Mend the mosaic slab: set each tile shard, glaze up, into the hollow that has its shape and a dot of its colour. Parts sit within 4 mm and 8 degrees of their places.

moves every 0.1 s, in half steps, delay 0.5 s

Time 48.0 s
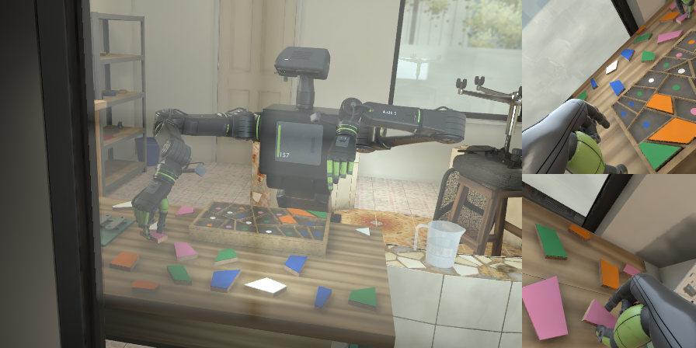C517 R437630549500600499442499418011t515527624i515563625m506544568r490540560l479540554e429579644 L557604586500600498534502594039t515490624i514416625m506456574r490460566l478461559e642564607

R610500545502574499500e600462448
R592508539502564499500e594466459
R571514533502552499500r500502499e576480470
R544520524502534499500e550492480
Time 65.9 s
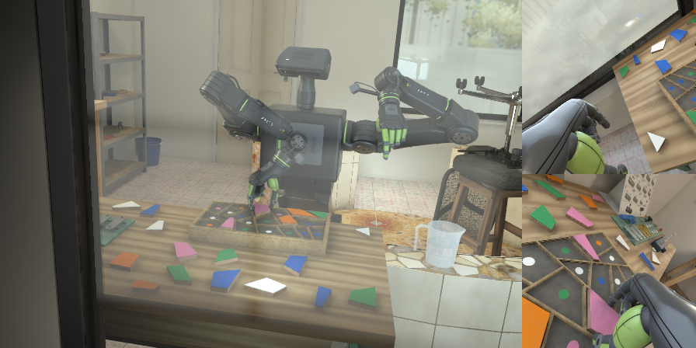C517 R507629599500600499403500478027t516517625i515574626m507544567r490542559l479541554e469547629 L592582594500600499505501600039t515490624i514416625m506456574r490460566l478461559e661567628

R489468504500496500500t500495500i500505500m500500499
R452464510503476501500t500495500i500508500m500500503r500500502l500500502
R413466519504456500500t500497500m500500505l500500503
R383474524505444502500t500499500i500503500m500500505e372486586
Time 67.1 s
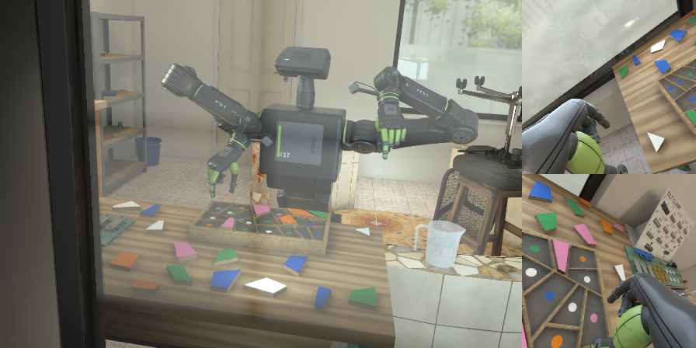C517 R474620605495600505431500428037t515511625i515582626m507544574r490541563l478540558e435544655 L592582594500600499505501600039t515490624i514416625m506456574r490460566l478461559e661567628

R390514526501442513500
R390516526500442511500
R390518526501442508500
R394524524500444504500
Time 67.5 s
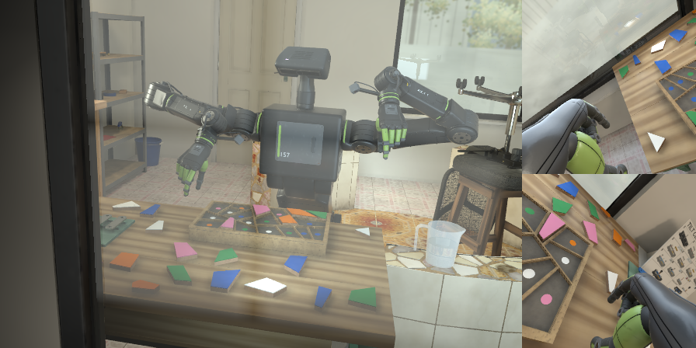C517 R450621609484599505466499406036t515511625i515582626m507544574r490541565l478539559e415562682 L592582594500600499505501600039t515490624i514416625m506456574r490460566l478461559e661567628

R397526523499446503500
R408528518499452503500
R424530514499460503500
R450530511499472503500
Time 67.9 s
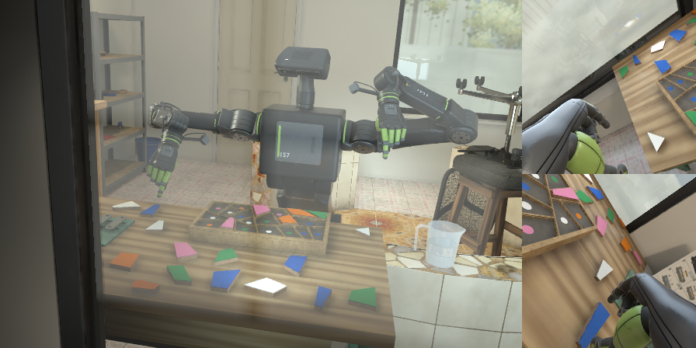C517 R429624613476597498502499400036t515511625i515582626m507544574r490540566l478539559e411584709 L592582594500600499505501600039t515490624i514416625m506456574r490460566l478461559e661567628

R474524506501484502500
R493514503
R500504500501498502500
R502498499
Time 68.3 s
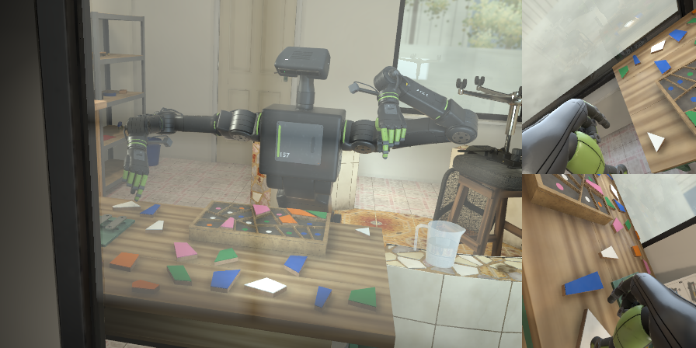C517 R405630618477596487543498410036t515511625i515582626m507544574r490540566l478539559e413591718 L592581594500600499505501600039t515490624i514416625m506456574r490460566l478461559e661567628

hold
hold
hold
R504498499
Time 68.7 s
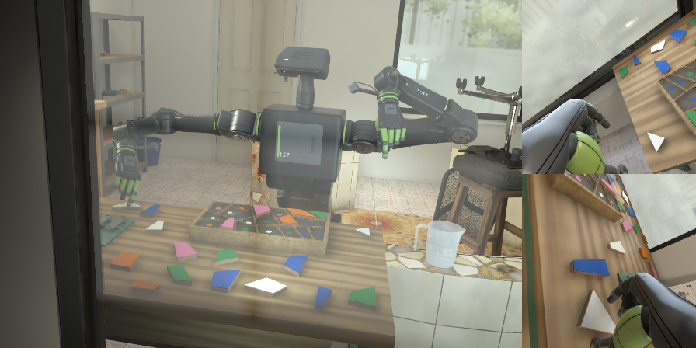C517 R399635619477596485552499414036t515511625i515582626m507544574r490540566l478539559e413591718 L592582594500600499505501600039t515490624i514416625m506456574r490460566l478461559e661567628

R506498498
hold
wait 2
R499512498t499504500i500496500
R499524498
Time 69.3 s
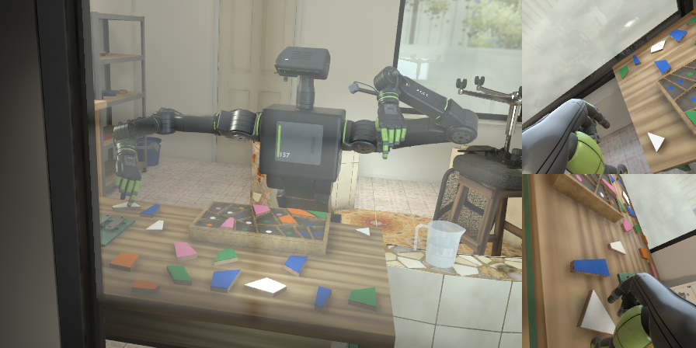C517 R399635619477596485552499414036t515511625i515582626m507544574r490540566l478539559e413591718 L592582594500600499505501600039t515490624i514416625m506456574r490460566l478461559e661567628

R500518500t500504500i500495500
Rt500504500i500495500
Rt500504500i500494500
Rt500504500i500493500
Rt500504500i500493500
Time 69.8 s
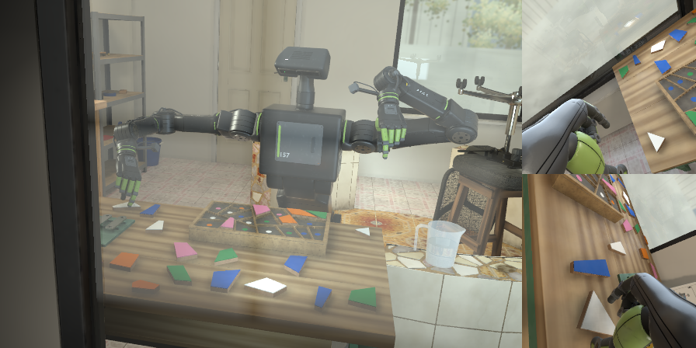C517 R400636619477596485552499414035t515512625i515581626m507544574r490540566l478539559e413591717 L592582594500600499505501600039t515490624i514416625m506456574r490460566l478461559e661567628

Rt500505500i500493500
Rt500503499i500496499
Rt500507498i501493498m500500499r500500499l501500499
Rt501511498i502489497m500500497r500500497l501500497
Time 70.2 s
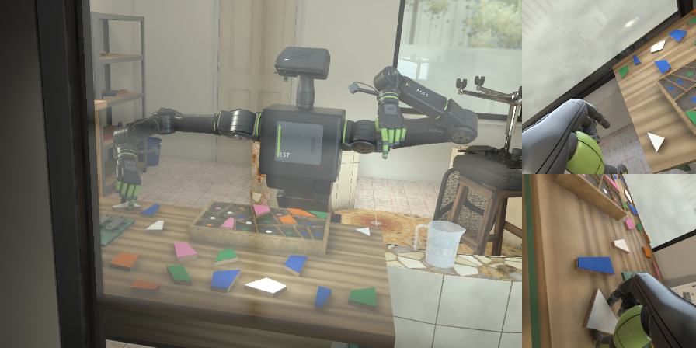C517 R399638619477596485552499414027t515517625i515575626m507544574r490540566l478539559e413591717 L592582594500600499505501600039t515490624i514416625m506456574r490460566l478461559e661567628

R502496499499500498500
R506482498499496498500t501512498i501489497m500500497r500500497
R514466492500488500500m500500497r500500497l501501497
R539452479501466502500m500500497
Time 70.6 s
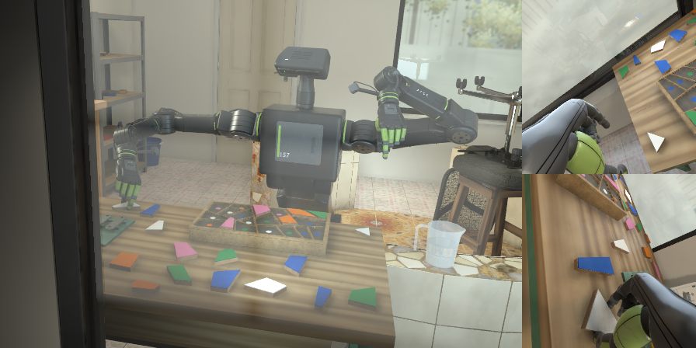C517 R399638619477596485552499414023t515519625i515571626m507544574r490540566l478539559e413591717 L592582594500600499505501600039t515490624i514416625m506456574r490460566l478461559e661567628

R564446467500442500500t501512498i502488498m500500497r500500497
R580450458500426500500m500500497r500500497l500500498
R588460455500418500500m500500497l500500498
R591472454502416499500m500500497r499501498
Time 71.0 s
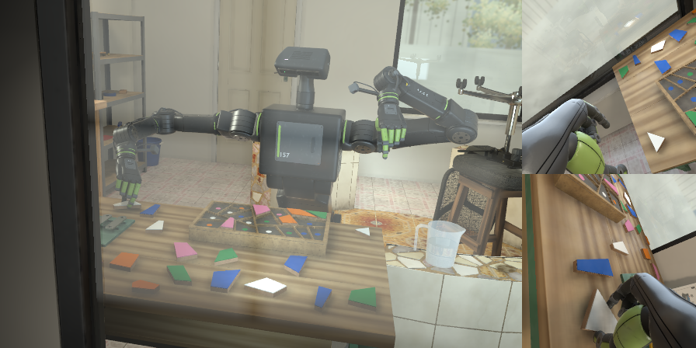C517 R400636619478596484554498416022t515520624i515569625m507544570r491540563l479539556e413591717 L592582594500600499505501600039t515490624i514416625m506456574r490460566l478461559e661567628

R591478452500416500500e503448392
R589482453500418500500m500501498r499501499l500501499
R587484453500420500500
R584492457500422500500
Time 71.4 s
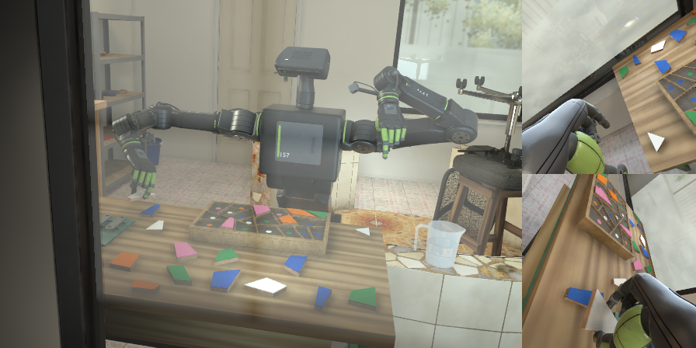C517 R414626611486596476585499447022t515520624i515570626m507544567r491540559l479540553e411584708 L592582594500600499505501600039t515490624i514416625m506456574r490460566l478461559e661567628

R581494456499424498500r500501499l500501499e541480383
R580496456499426498500e550484386
R578498457500426500500e561492386
R577502460498428501500m500500499r500502499e568498392
